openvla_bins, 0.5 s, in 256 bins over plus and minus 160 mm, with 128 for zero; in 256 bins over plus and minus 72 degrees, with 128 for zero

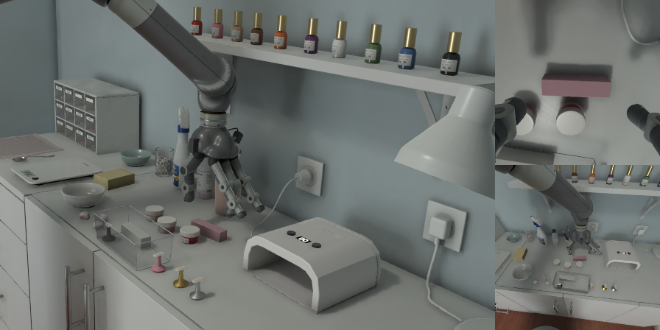R -88 81 1291, -6 97 25, 76 21 -62, 105, tips 0 -65 176, 30 123 159, 0 63 178, -30 123 159. Camera 543, 6 -96 -29

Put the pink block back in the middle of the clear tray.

128 149 136 124 127 131 173 128 129 128 128 128 128 128 127 128 128 128 128
